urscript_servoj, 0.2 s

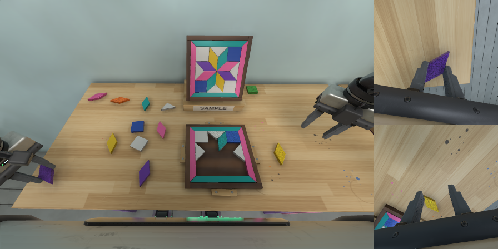R joints 55 88 -58 121 -92 89 -109, 330 -380 953, 0 0 -100, -63 -78 0, 47. L joints 94 113 -109 138 -102 81 -84, 217 394 907, 0 0 -100, -94 35 0, 30. Torso joints 422. Base. Head 0 55. Camera 112 0 1284, 57 0 -82, 0 -100 0
servoj([0.9635, 1.5383, -1.0061, 2.1146, -1.6042, 1.5473, -1.8940]) # right
rq_move(145) # right
servoj([1.6483, 1.9659, -1.8986, 2.4106, -1.7837, 1.4204, -1.4624]) # left
rq_move(185) # left
set_torso([0.422])
set_base([0.000, 0.000, 0.0000])
set_head([0.0012, 0.9597])

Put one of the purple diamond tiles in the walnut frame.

servoj([0.9632, 1.5374, -1.0063, 2.1130, -1.6043, 1.5472, -1.8950]) # right
servoj([1.6554, 1.7367, -1.8903, 2.4324, -1.7618, 1.4261, -1.1727]) # left
rq_move(213) # left
